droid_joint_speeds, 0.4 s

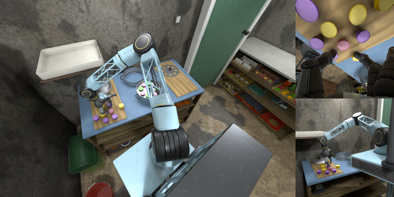R joints 31 69 65 112 -78 76 121, 623 96 95, -8 -26 -96, 68 -72 14, 52, tips 0 -38 176, 30 125 157, 0 37 178, -30 125 157. Torso joints 552. Camera 0 158 925, 48 -37 -80, -61 -79 0

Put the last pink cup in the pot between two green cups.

[-0.04, 0.04, -0.04, -0.03, -0.04, -0.02, 0.03, 0.66, 0.000, 0.000, 0.000, 0.000, 0.000, 0.000, 0.000, 0.000, 0.000, 0.000, 0.000, 0.000, -0.001]
